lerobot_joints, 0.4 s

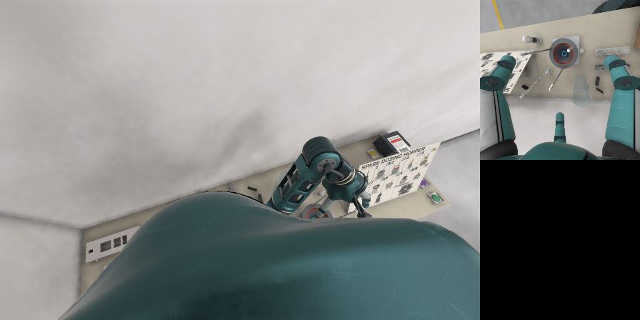R joints 62 16 134 -51 -110 -151, 143 -353 1142, -14 -18 -97, 59 78 -23, 148, tips 0 -84 152, 73 42 152, -73 42 153. Torso joints 825. Base. Head -20 62. Camera 90 -22 1700, 44 -16 -88, -34 -94 0
{"j1.pos": 61.9, "j2.pos": 16.2, "j3.pos": 133.9, "j4.pos": -50.9, "j5.pos": -110.5, "j6.pos": -151.0, "grip.pos": 100, "thumb_x.pos": 0.0, "thumb_y.pos": -84.1, "thumb_z.pos": 152.4, "index_x.pos": 72.6, "index_y.pos": 41.9, "index_z.pos": 152.5, "middle_x.pos": -72.5, "middle_y.pos": 41.9, "middle_z.pos": 152.6, "t1.pos": 824.6, "forward.pos": 0.0, "left.pos": 0.0, "turn_left.pos": 0.0, "pan.pos": -20.0, "tilt.pos": 62.0}

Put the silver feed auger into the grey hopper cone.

{"j1.pos": 62.6, "j2.pos": 19.0, "j3.pos": 133.1, "j4.pos": -50.0, "j5.pos": -111.9, "j6.pos": -153.3, "grip.pos": 92, "thumb_x.pos": 0.0, "thumb_y.pos": -72.6, "thumb_z.pos": 152.5, "index_x.pos": 65.4, "index_y.pos": 37.6, "index_z.pos": 152.3, "middle_x.pos": -65.4, "middle_y.pos": 37.6, "middle_z.pos": 152.4, "t1.pos": 824.6, "forward.pos": 0.0, "left.pos": 0.0, "turn_left.pos": 0.0, "pan.pos": -20.0, "tilt.pos": 62.0}
